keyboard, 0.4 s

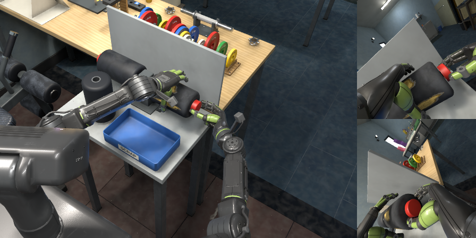R 100 897 853, -83 -1 56, 53 35 78, 59, tips 15 10 125, 24 85 126, 6 84 125, -10 40 66, -21 39 60. L 15 884 906, 19 94 29, -53 35 -77, 96, tips 15 23 117, 21 -116 118, 4 -117 119, -12 -117 115, -28 -114 95. Base. Camera 1011, 2 75 67, 100 -3 0

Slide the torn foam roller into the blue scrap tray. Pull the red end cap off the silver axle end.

R> a1 w1 z2 index 0 1 0 ring 1 0 1 L> d2 f11 w3 thumb 0 -2 1 index 0 0 1 middle 0 2 1
